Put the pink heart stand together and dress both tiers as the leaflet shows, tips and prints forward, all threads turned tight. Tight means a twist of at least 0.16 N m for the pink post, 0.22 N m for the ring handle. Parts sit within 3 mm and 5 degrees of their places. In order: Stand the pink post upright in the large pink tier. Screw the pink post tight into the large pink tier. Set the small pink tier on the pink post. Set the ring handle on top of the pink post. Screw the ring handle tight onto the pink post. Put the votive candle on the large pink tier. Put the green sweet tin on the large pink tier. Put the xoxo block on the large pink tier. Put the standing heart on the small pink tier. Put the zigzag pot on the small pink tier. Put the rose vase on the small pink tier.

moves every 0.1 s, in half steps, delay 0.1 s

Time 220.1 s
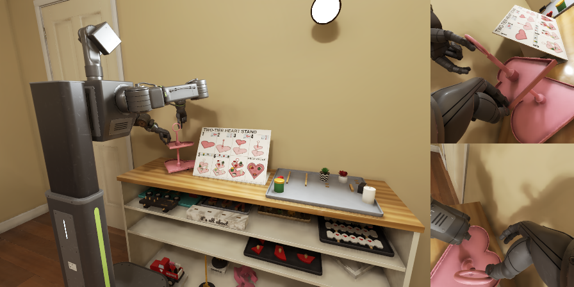C513 R443549595503595469493531595051t515509604i520573605m505574605r492534555l482533549e481494520 L420575593513598515408517466000t512466604i520457606m505456604r492464547l482465543e317530582

R480498448t495497500
R460500460t497495500
R448500475t498494500
R444500498t501493500
R447500515
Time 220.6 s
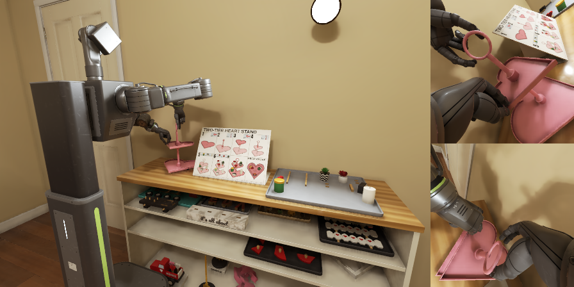C513 R438549588503595469493531595054t508507604i520573605m505574605r492534555l482533549e483493519 L420575593513598515408517466000t512466604i520457605m505456604r492464547l482465543e317530582

R460500533t504496500
R473500546t505499500
R495498552t506501500e465502534
R516498550t505503500
R535498539t503505500
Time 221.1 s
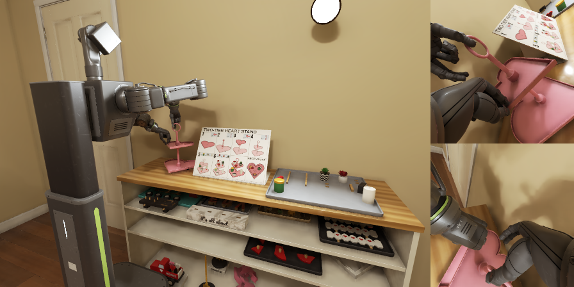C513 R432549596503595469493531595061t513500604i520573605m505574605r492534555l482533549e476494526 L420575593513598515408517466000t512466604i520457606m505456604r492464547l482465543e317530582

R548500523t501505500
R553500502t499505500
R552498483t497505501
R541498464t496504501
R526498450t495502500
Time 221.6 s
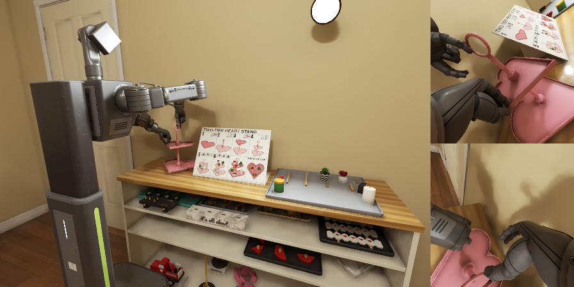C513 R441549598503595469493531595054t517507604i520573605m505574605r492534555l482533549e479495523 L420575593513598515408518466000t512466604i520457606m505456604r492464547l482465543e317530582

R505500445t494500500
R485500444t494498500e524494471
R466500455t496495500e508492490
R454500469t498494500e497492502
R446500489t500493500e482494520
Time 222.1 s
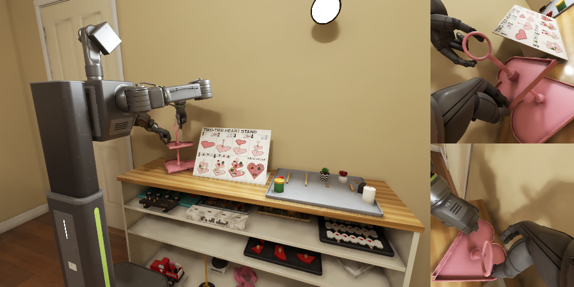C513 R441549589503595470493531595051t509509605i520573605m505574605r492534555l482533549e484493518 L420575593513598515408517466000t512466604i520457605m505456604r492464547l482465543e317530582

R445500509
R455498529t503496500
R468498545t505498500
R489498550t505500500
R509500550t505503500
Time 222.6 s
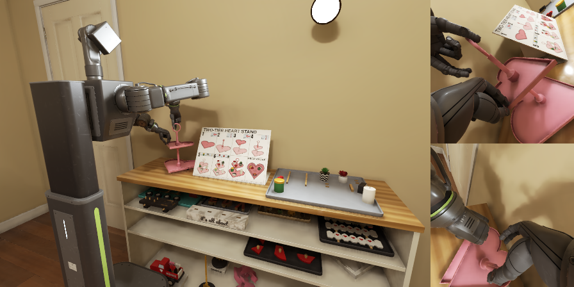C513 R432549593503595469493531595061t510500604i520573605m505574605r492534555l482533549e477494524 L420575593513598515408517466000t512466604i520457606m505456604r492464547l482465543e317530582

R530500542t503505500
R542500529t502506500
R551500510t500506500
R554500489t498506500
R544498469t496505500
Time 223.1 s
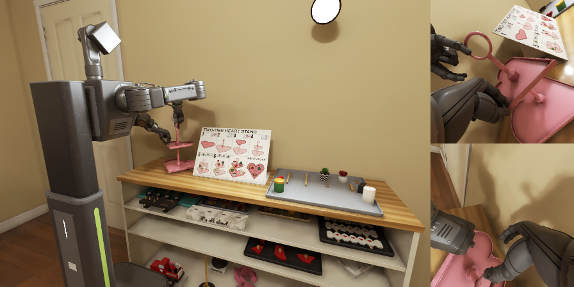C513 R440549599503595469493531595056t517505604i520573605m505574605r492534555l482533549e477495525 L420575593513598515408518466000t512466604i520457606m505456604r492464547l482465543e317530582

R531498454t495503500e537494459
R512498445t494501500e534494461
R494500443t494499500e525492470
R473500451t496496500e513492484
R457500464
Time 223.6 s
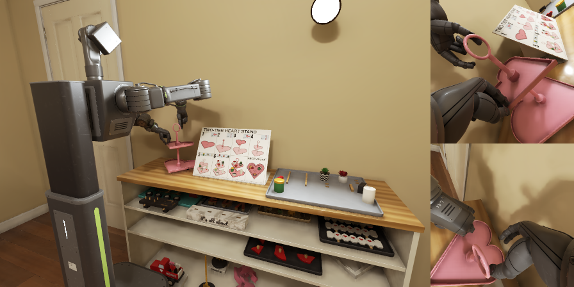C513 R443549591503595469493531595050t511511604i520573605m505574605r492534555l482533549e484494518 L420575593513598515408517466000t512466604i520457605m505456604r492464547l482465543e317530582

R445500485t500493500
R443498503t502493500
R451498525
R463498538t505497500
R483500549t505500501
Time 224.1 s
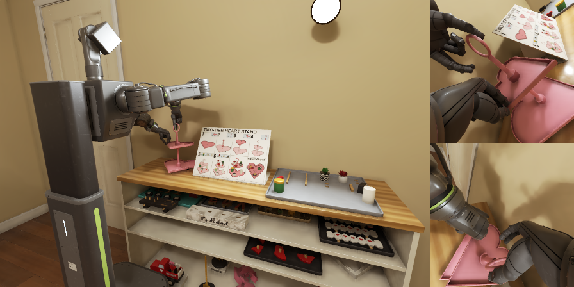C513 R434549590503595469493531595059t509502604i520573605m505574605r492534555l482533549e479493522 L420575593513598515408517466000t512466604i520457605m505456604r492464547l482465543e317530582

R502500552t505502501
R522500545
R539498534t502505501 Li494522487m499517489
R549498514t500506500
R554500496t498507500
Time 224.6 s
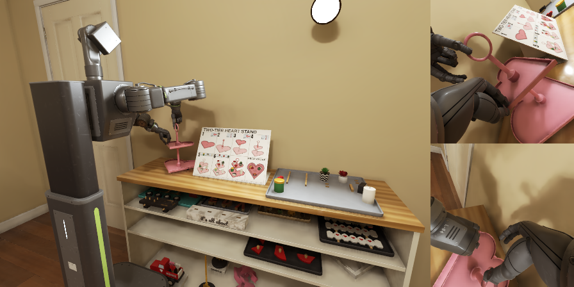C513 R436549599503595469493531595060t516501605i520573605m505574605r492534555l482533549e476495526 L420575593513598515408517466000t512466604i520457606m505456604r492464547l482465543e317530582

R549500475t497506500
R537500459t496504500e533496467
R516500450t495501500e532494465
R498500448t494499500e525490470
R490498461t495497500
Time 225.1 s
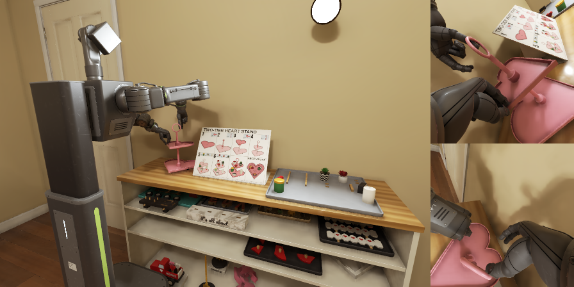C513 R443549593503595469493531595050t513511605i520573605m505574605r492534555l482533549e482495519 L420575593513598515408517466000t512466604i520457605m505456604r492464547l482465543e317530582

R491496477t498502500i500497500m500497500l501499501
R497482492t501503500i500495500m500495500
R499466498500492500500i500495500
R480446482500452500500i500495500m500495500e499478496
R464438462500412500500t501499500i500498500m500498500e502466489
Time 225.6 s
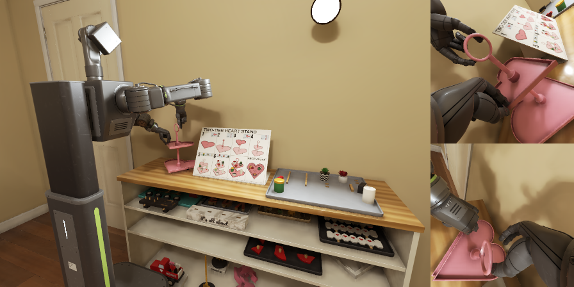C513 R443547591503595469491531595043t512513605i520569605m505569605r492534555l483532550e483492518 L420575593513598515408517466000t512466604i519457605m505456604r492464547l482465543e317530582

R462448460500414500500t501510498i500495500m500495499l500500499
R476468473500444500500t501501500i500498500m500498500l500501500
Rt501510498i500495499m500495499l500500499
Rt500496501i500499500m500500501l500500501
hold
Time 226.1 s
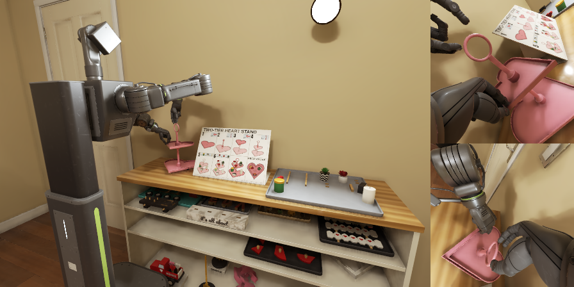C513 R438539586516595473454531583031t513519604i520563605m505564605r492534555l482533550e484489516 L420575593513598515408517466000t512466604i519457605m505456604r492464547l482465543e317530582

Ri500502501
R498500497500474500500t500497500
R497500495500426500500e494506509
R497500492500380500500l500500499e484494519
R497500492500354500500e470468526
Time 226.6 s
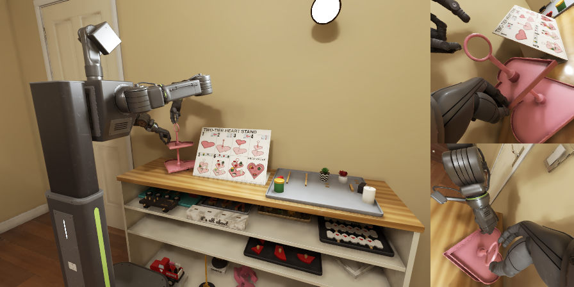C513 R438539585523595479431531565038t513514605i520565606m505565606r492534555l482533551e483489517 L420575593513598515408517466000t512466604i519457605m505456604r492464547l482465543e317530582

R497498492500370500500e467460523
R498496497501414502500e474470518
hold
hold
hold
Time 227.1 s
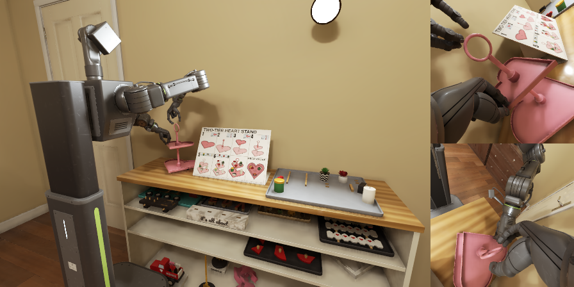C513 R438539585530595495406531516038t513514604i520565606m505565606r492534555l482533550e479484520 L420575593513598515408517466000t512466604i519457605m505456604r492464547l482465543e317530582

hold
R499500498500478500500e489492508 L498500497503496500500
R499504498500458500500e480486514 L498498494504496502500
R499522498500458500500e478488518 L498498494504496502500
R499542498e486502515
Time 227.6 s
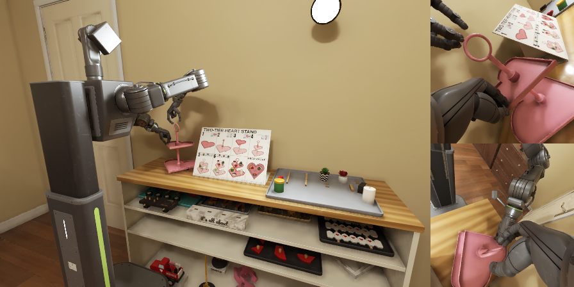C513 R438539585531595499405531504038t513514604i520565606m505565606r492534555l482533550e477482521 L420575592512598516408517465000t512466604i519457605m505456604r492464547l482465543e318530582

R498554497 L499498498
R498552497t500503500i500496500m500497500
R498536497502504499500t500505500i500494500m500494500
R499520498500512500500
R499506498500522500500i500497499m500498499 Lt506466480i494522487m499517488
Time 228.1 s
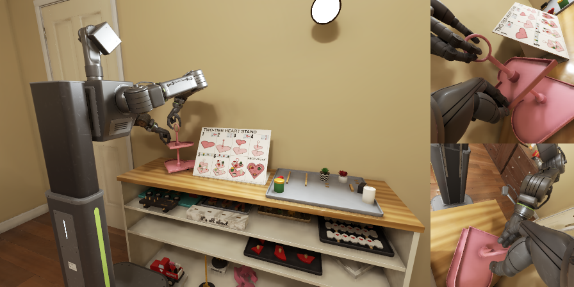C513 R438548585531595501405531498031t513517605i520561606m505561606r492534555l482533550e477484522 L420575592512598517408517464000t512466604i519457605m505456604r492464547l482465543e318530582

R499500498500534500500t501515496i499492498m500493497r500500499l500500499
R498498501502566499500t500502499i500497499m500498499r500500501l500500501e504478488
R500498503502598499500t501511497i500494499m500492498r500500499l500500499
R499498506500624500500t499494502i501504501m500502501r500500501l500500501e496448481
R501498504500634500500m500503502e493448483
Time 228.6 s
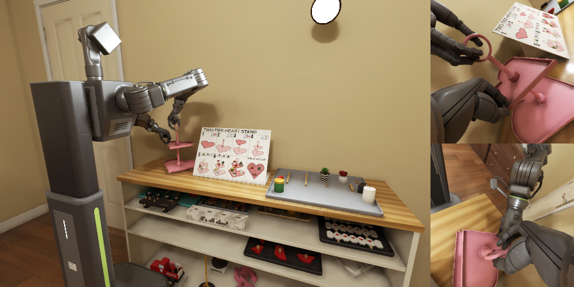C513 R438549585529595489412531535016t513526603i520554604m505556604r492534555l482533550e478480520 L420575592512598517408517464000t512466604i520457605m505456604r492464547l482465543e318530582

R500498503501638502500t499492502e492456486
R500500503501640502500t500496501m500504502e495472489
R501500504501640502500t500499500e490480497
R502500503501640502500e486486505
R502500503502640499500t501501500m499504501e482490513
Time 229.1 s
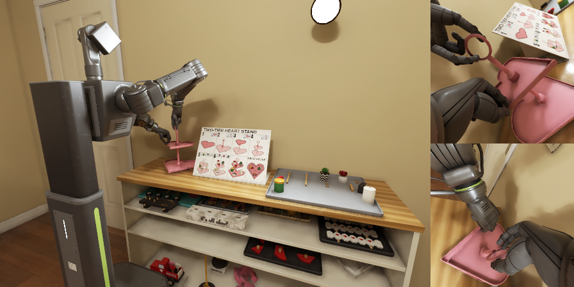C513 R438549586508595469477531592026t511519605i520559605m506558605r492534556l482533550e476473518 L420575592512598517408517464000t512466604i520457605m505456604r492464547l482465543e318530582

R504500502502638499500
R504500502502626499500
R504500502502614499500t504502500
R504500499500604500500t506503500m499503500
R504500499500594500500
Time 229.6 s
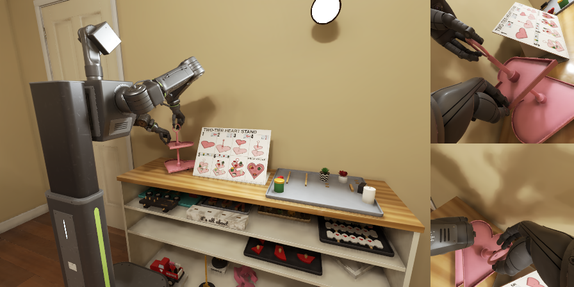C513 R438549587480595477561531573028t508518604i520559605m506558605r492534556l482533550e471470521 L420575592512598517408517464000t512466604i520457605m505456604r492464547l482465543e318530582

R502498499500568500500t508504499
Rt510504500
Rt512505500m498503501
Rt514505500m498502501
R499500498497504500500t515505500
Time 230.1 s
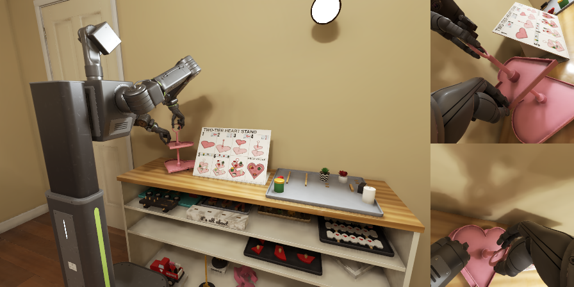C513 R438549587474595484579530553028t506519604i520559605m506560605r492534556l482533550e468469522 L420575593512598517408517464000t512466604i520457605m505456604r492464547l482465543e318530582

Rt516505500m497502501
Rt518506499
R499500498t518506499m497501501
Rt518506499
Rt518506499
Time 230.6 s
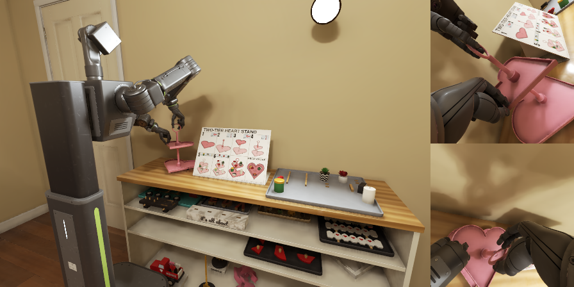C513 R438549587475595484579530553027t509519604i520559605m506559605r492534556l482533550e468469522 L420575593512598517408517464000t512466604i520457605m505456604r492464547l482465543e318530582

Rt518505499i500501500m497503500
R499500498498488501500t519500499i500506500m497508500
R499500496498468501500t519499499m497509500 Lt506469483i494520489m499515490
R499496496497450500500t519498498m497510500 Lt502485494i497510496m500507496
R498486497499444498500t517498499m497510501 Lt500501500i500499500m500499500
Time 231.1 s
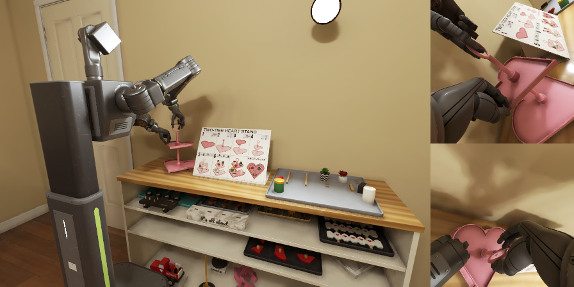C513 R438549587476595481574531560031t514518604i520564605m505560604r492534556l482533550e470470521 L420575593512598517408517464000t512466604i520457605m505456604r492464547l482465543e318530582

R497470500499456498500t515497499m497511502e511496488 Lt500501500i500499500
R497454500t510498499m498509501e504486488 L499498496t500502500i501499500m500499500
R497448500498488501500t505500499m502500500e499480488 L498486497t500502500i500498500m500498500
R498448497t492497501i500503500 L499472498t500503500i500496500m500496500
R515458490503498505500t488491502i500508500m503503500 L499462498t501508500i500489499m499490500r500500501l500501503
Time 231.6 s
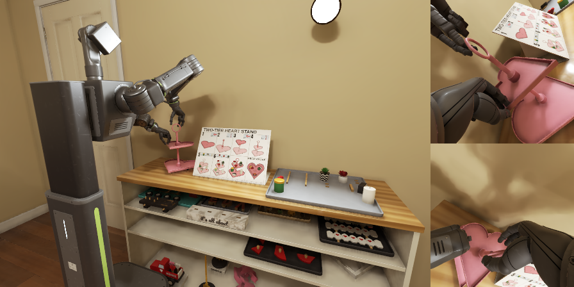C513 R438542587482595476558530576040t530514603i520565605m503570605r492534556l482533550e472467518 L420574592512598517408517464003t512469604i520454606m505453605r492464547l482465543e318529582

R538468481508498511500t487489501i500511500m501506500 L499460496t501503500i500494499m500496500r500502505
R567488456514494520500t489492500 L494472487494492495500t501504500i500495500m500496501r500501504l501502505
R587510426518492529500 L486484476487482485500t500507500i500493500m500494500l500500503
R594534394520490532500t496498500e624578346 L473500462479470473500t500513500i500488500m500488500r500502503l500500502
R591554372524490534500t499499500e619606321 L467508453473462465500t500517500i500484500m500483500r500502503l500500501
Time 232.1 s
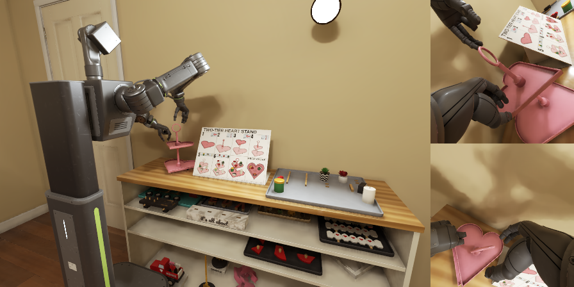C513 R450540578469594483550531581059t513504604i520576605m505575605r492534556l482533550e487472501 L418568590517598513412521456025t512479605i520442605m505442605r492465552l482466548e315530581

R582566359523490533500e599630303 L465516447470456460500t500518500i500482500m500482500r500501503l500500501
R575574357523492533500 L465520444468454459500t500515500i500486500m500486500l500500501
R572578356522492531500 L466526445466454458500t500509500l500500501
R573580358522492531500 L470530448466454458500r500499501e458574437
R571580357520492532500 L474534450466454458500l501501501e463574430
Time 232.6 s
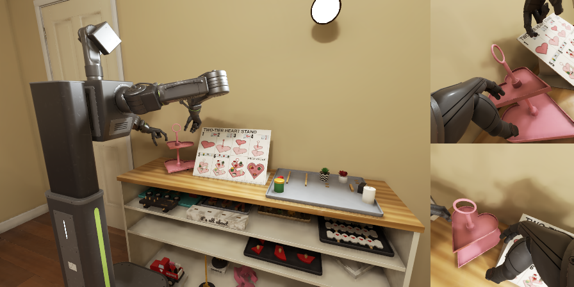C513 R464552553452587494539528588060t513503604i520576605m505575605r492534556l482533550e501497460 L413572580539592502435529430063t512498605i520423605m505423605r492467555l481466549e304544571

R571582357520492532500 L479536449467454457500e471576425
R571582357520492532500e441564346 L481538452467454457500
R569582358521492529500e438540375 L484542453467454457500
R567578362521492527500e446518406 L485544454467454457500
R564574369520492525500e454522432 L487546453467452457500
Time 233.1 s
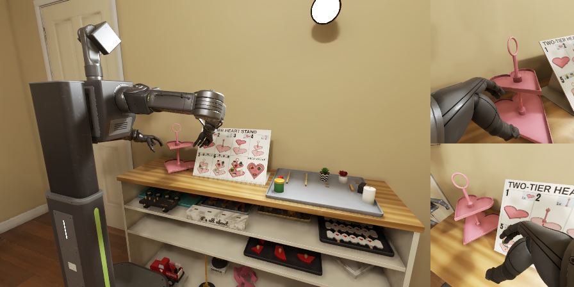C513 R479570522432573503528522594060t513503604i520576605m505575605r492534556l482533550e490511429 L410580569567575499473523407064t512499605i520423605m505423605r492466556l482467550e299559554

R555562390518492522500 L487546453468452459500
R542548414515494518500 L488546455468452459500
R525530446 L490542458471458462500
L492536464474464467500
R502504489501498502500 L493526476482476478500
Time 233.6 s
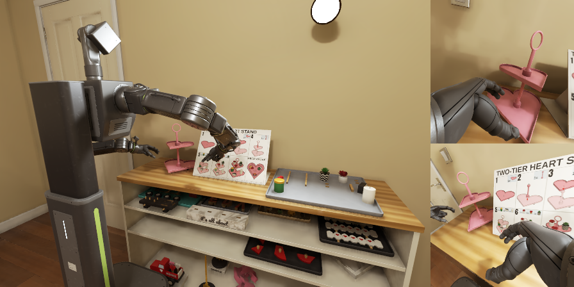C513 R487579506423564508522515596060t513503604i520576605m505575605r492534556l482533550e485515423 L409587561583556507504507400064t512499605i520423605m505423605r492466556l482467550e298571532

L495514486491486487500
L497506495
hold
hold
hold
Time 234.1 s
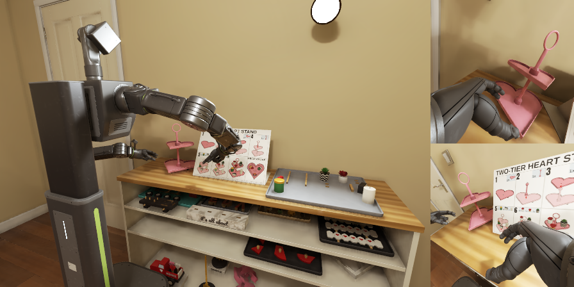C513 R488579506423563507522515596060t513503604i520576605m505575605r492534556l482533550e485515423 L408590559586550511513501401064t512499605i520423605m505423605r492466556l482467550e299572528

hold
hold
R496500501
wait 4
B500498500
B500494500
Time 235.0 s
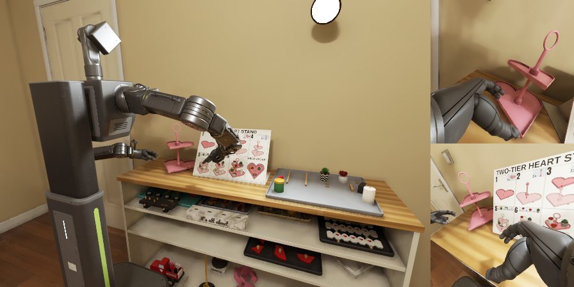C513 R487580506423563507522516596060t513503604i520576605m505575605r492534556l482533550e486515423 L408589559586550511513501401064t512499605i520423605m505423605r492466556l482467550e299572528

B500489500
B500483500
B500477500
B500471500
B500467500
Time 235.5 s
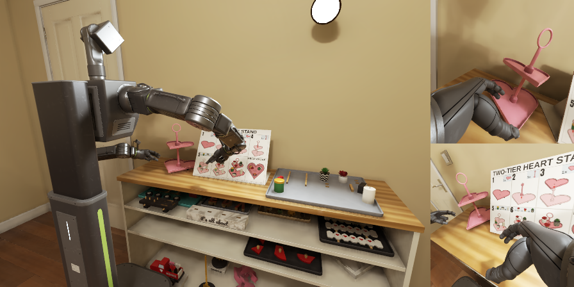C513 R494579503423564507522516596060t513503604i520576605m505575605r492534556l482533550e494515419 L415589556586550511513501401064t512499605i520423605m505423605r492466556l482467550e308573524

B501462500
B501457501
B501453501
B500449500
B500445500
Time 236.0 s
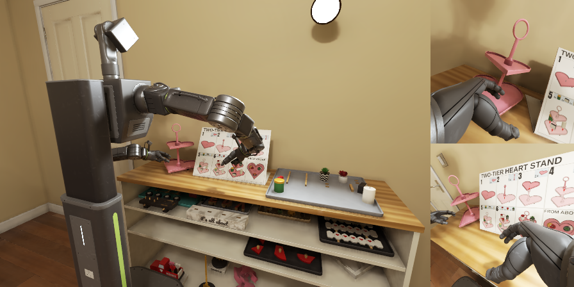C513 R514580495423564507522516596060t513503604i520576605m505575605r492534556l482533550e515515411 L435590548586550511513501401064t512499605i520423605m505423605r492466556l482467550e328573515

R499498498 B500441500
B500438500
B500436500
B501434501
B501432501
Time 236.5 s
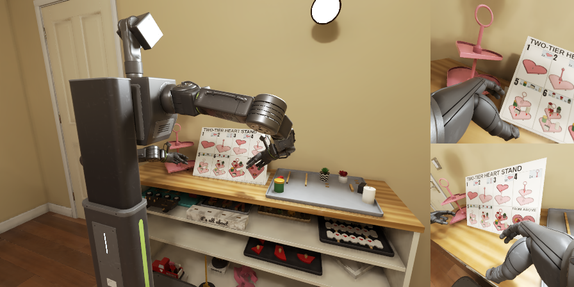C513 R546579481423563507522515596060t513503604i520576605m505575605r492534556l482533550e544515399 L467589535586550512513501401064t512499605i520423605m505423605r492466556l482467550e357573503

B501431500
B500430500
B500429500
B500429501
B501430501
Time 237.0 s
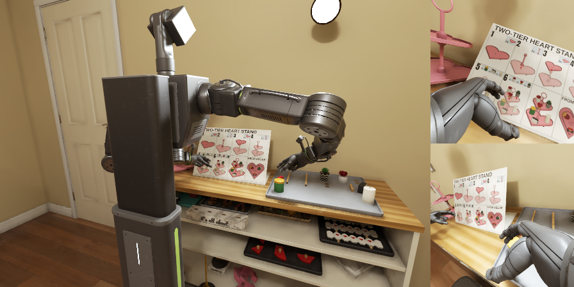C513 R576579469423563507521516596060t513503604i520576605m505575605r492534556l482533550e578515385 L497589522586550512513501401064t512499605i520423605m505423605r492466556l482467550e391573489

B501432500
B501433500
B500434500
B500436501
B500440500
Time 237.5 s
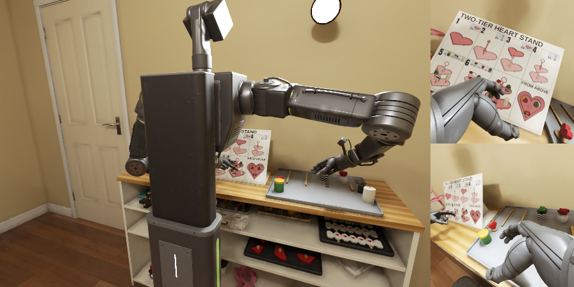C513 R608579456423563507521516596060t513503604i520576605m505575605r492534556l482533550e609515372 L528590509586550512513501401064t512499605i520423605m505423605r492466556l482467550e422572476

B501443500
B501446500
B501450501
B500455500
B500459500
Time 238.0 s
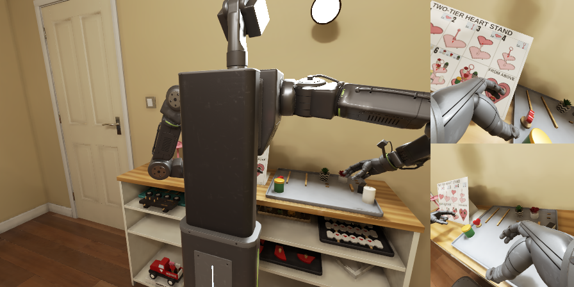C513 R634580446423563507521516596060t513503604i520576605m505575605r492534556l482533550e634515362 L554590499586550512513501401064t512499605i520423605m505423605r492466556l482467550e447572466

B500463500
B500468501
B500474500
B500480500
B500485500
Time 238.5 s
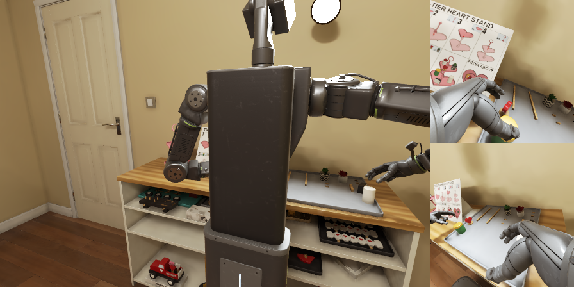C513 R649580439423563507521515597060t513503604i520576605m505575605r492534556l482533550e648515356 L570589492586550512513501401064t512499605i520423605m505423605r492466556l482467550e461572460

B500490500
hold
hold
hold
hold
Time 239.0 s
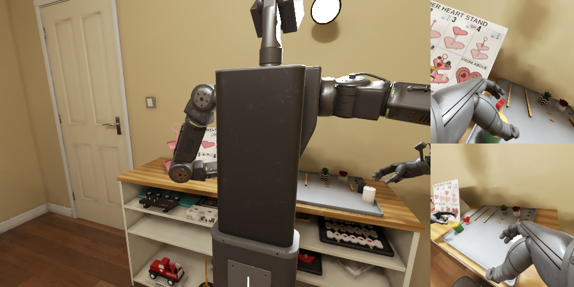C513 R652580438423563507521516596060t513503604i520576605m505575605r492534556l482533550e651515355 L573589491586550512513501401064t512499605i520423605m505423605r492466556l482467550e463572459

hold
hold
hold
R500496500499500498500
R507492500497498495500
